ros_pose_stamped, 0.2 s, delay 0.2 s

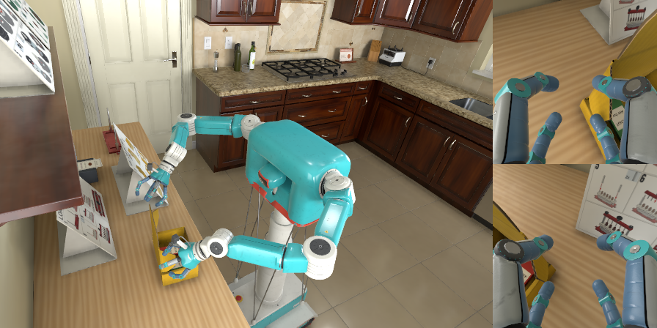R 591 -187 194, 72 30 -63, -15 -81 -57, 66, tips 0 -39 123, 40 0 123, 0 40 123, -45 0 124. L 636 125 163, 59 -51 -63, -3 -79 61, 51, tips 0 34 122, 32 0 122, 0 -31 122, -35 0 122. Base. Camera 878 791 1029, -51 -66 -55, -82 56 9
right_pose: {position: {x: 0.5912, y: -0.1873, z: 0.1935}, orientation: {x: -0.883, y: 0.185, z: -0.353, w: 0.246}}
right_gripper: {position: 0.0657}
right_thumb: {thumb_x: 0.0000, thumb_y: -0.0395, thumb_z: 0.1232}
right_index: {index_x: 0.0396, index_y: 0.0000, index_z: 0.1230}
right_middle: {middle_x: 0.0000, middle_y: 0.0396, middle_z: 0.1233}
right_ring: {ring_x: -0.0449, ring_y: 0.0000, ring_z: 0.1238}
left_pose: {position: {x: 0.6364, y: 0.1255, z: 0.1629}, orientation: {x: 0.898, y: 0.087, z: 0.299, w: 0.310}}
left_gripper: {position: 0.0514}
left_thumb: {thumb_x: 0.0000, thumb_y: 0.0338, thumb_z: 0.1224}
left_index: {index_x: 0.0317, index_y: 0.0000, index_z: 0.1221}
left_middle: {middle_x: 0.0000, middle_y: -0.0311, middle_z: 0.1223}
left_ring: {ring_x: -0.0350, ring_y: 0.0000, ring_z: 0.1225}
base: {forward: 0.0000, left: 0.0000, turn_left: 0.000}

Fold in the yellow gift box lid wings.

right_pose: {position: {x: 0.6023, y: -0.1819, z: 0.2807}, orientation: {x: -0.879, y: 0.242, z: -0.359, w: 0.197}}
right_thumb: {thumb_x: 0.0000, thumb_y: -0.0397, thumb_z: 0.1232}
right_index: {index_x: 0.0402, index_y: 0.0000, index_z: 0.1236}
right_middle: {middle_x: 0.0000, middle_y: 0.0397, middle_z: 0.1239}
right_ring: {ring_x: -0.0403, ring_y: 0.0000, ring_z: 0.1227}
left_pose: {position: {x: 0.6360, y: 0.1323, z: 0.1642}, orientation: {x: 0.903, y: 0.091, z: 0.300, w: 0.295}}
left_gripper: {position: 0.0662}
left_thumb: {thumb_x: 0.0000, thumb_y: 0.0393, thumb_z: 0.1234}
left_index: {index_x: 0.0395, index_y: 0.0000, index_z: 0.1232}
left_middle: {middle_x: 0.0000, middle_y: -0.0393, middle_z: 0.1234}
left_ring: {ring_x: -0.0398, ring_y: 0.0000, ring_z: 0.1228}
